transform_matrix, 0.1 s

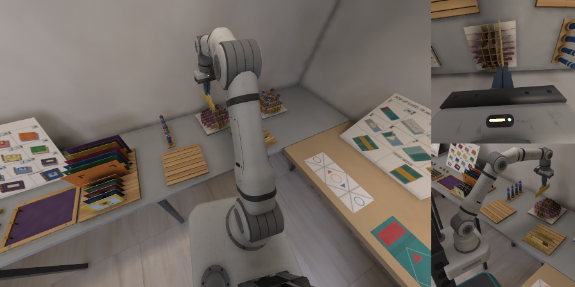R 694 46 1026, 0 0 -100, -26 97 0, 1. Camera -3 136 1482, 60 -12 -79, -19 -98 0
matrix: -0.965 -0.261 -0.002 0.694 -0.261 0.965 -0.003 0.046 0.002 -0.002 -1.000 1.026; gripper: 0.001

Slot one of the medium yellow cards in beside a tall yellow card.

matrix: -0.960 -0.281 0.003 0.697 -0.281 0.960 0.002 0.049 -0.003 0.001 -1.000 0.986; gripper: 0.000
